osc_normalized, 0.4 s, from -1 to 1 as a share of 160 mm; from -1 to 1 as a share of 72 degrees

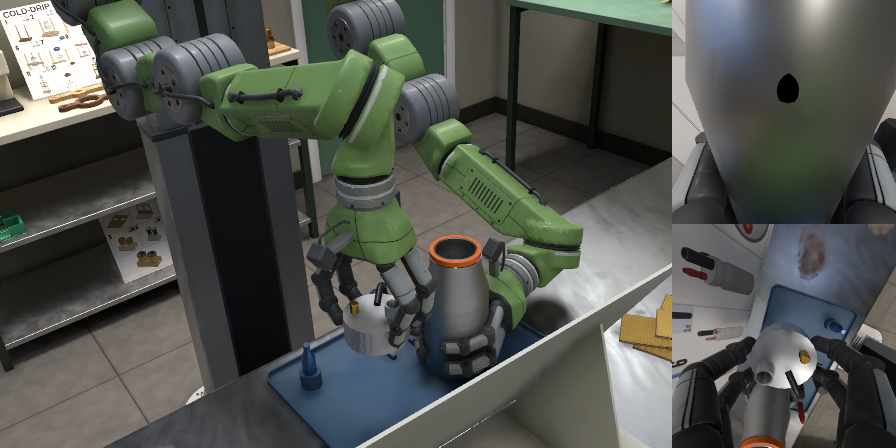R 658 -88 152, 1 0 -100, -91 -42 0, 59, tips 19 -38 146, 18 37 146, -18 36 146, -18 -37 146. L 642 1 49, 22 -97 -13, -98 -22 0, 31, tips 19 26 144, 18 -21 143, -18 -21 143, -18 22 143. Base. Camera 1205 -391 638, -78 38 -50, 48 87 -9

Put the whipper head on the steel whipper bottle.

[-0.039, 0.197, 0.353, 0.002, 0.002, 0.484, 0.30, 0.000, 0.000, 0.000, 0.000, 0.000, 0.000, 0.000, 0.000, 0.000, 0.000, 0.000, 0.000, 0.000, 0.000, 0.000, 0.000, 0.000, 0.000, 0.75, 0.000, 0.000, 0.000, 0.000, 0.000, 0.000, 0.000, 0.000, 0.000, 0.000, 0.000, 0.000, 0.000, 0.000, 0.000]
